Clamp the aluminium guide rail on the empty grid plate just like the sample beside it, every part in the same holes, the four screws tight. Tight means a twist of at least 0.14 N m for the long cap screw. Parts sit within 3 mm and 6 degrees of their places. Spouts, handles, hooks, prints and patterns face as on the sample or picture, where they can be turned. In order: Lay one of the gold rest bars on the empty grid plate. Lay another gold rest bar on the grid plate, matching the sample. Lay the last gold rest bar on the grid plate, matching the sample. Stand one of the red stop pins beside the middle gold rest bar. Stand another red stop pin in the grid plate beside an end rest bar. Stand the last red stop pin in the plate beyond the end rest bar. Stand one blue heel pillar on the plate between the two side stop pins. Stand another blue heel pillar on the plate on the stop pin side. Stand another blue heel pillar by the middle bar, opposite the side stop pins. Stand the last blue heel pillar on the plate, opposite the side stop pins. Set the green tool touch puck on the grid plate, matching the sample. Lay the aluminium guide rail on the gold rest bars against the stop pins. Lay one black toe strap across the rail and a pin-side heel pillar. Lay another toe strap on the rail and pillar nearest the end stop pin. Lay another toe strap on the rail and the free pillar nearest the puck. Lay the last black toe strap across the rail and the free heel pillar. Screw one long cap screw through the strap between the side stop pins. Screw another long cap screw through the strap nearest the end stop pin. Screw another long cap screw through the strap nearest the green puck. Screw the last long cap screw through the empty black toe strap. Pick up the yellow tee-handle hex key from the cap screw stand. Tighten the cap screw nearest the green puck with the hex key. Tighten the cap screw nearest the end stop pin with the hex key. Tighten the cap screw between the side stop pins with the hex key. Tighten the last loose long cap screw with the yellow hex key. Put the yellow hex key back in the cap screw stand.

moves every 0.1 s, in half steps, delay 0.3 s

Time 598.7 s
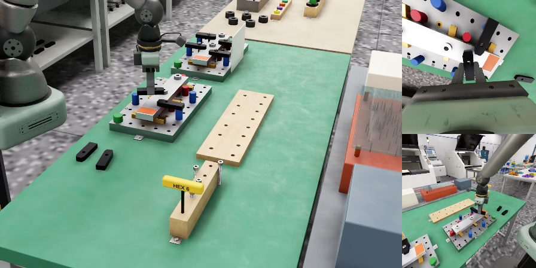C529 R471654594500600500506500400023e410529597

R508508600502536500500
R505518557500522500500
R502522518
R500518500
R500510498
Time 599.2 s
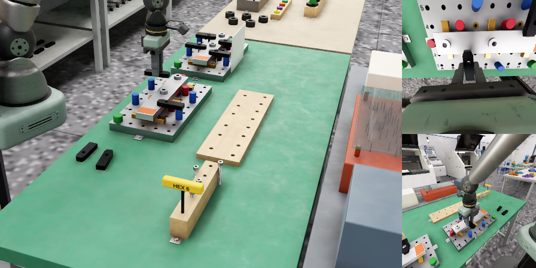C529 R473654624500600500470500405023e412532609

R500504498
hold
hold
hold
R500504500
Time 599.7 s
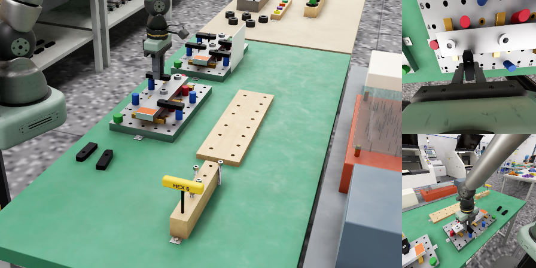C529 R473658625500600500468500405023e414533610

R500510500502500500500
R500510500
R500504498
R500502500
hold
hold
